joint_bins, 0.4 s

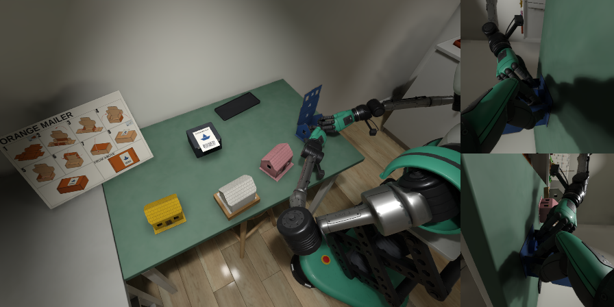R joints 42 56 -64 116 65 -18 -69, 481 -50 29, 73 24 -65, -19 97 14, 0, tips 15 38 124, 21 50 125, 4 51 124, -12 48 121, -27 52 109. L joints 49 57 -73 118 43 -16 -43, 473 44 27, 73 -20 -65, 15 98 -14, 0, tips 15 -37 123, 20 -50 124, 5 -50 124, -13 -49 122, -29 -52 110. Torso joints 224. Base. Camera 95 716 861, 49 -33 -80, -58 -81 -2

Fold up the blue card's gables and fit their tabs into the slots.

132 129 123 126 143 132 115 0 128 128 128 128 128 128 128 128 128 127 127 127 128 128 128 128 128 128 128 128 128 128 0 128 128 128 128 129 128 128 128 128 128 128 128 129 128 128 128 128 128 128
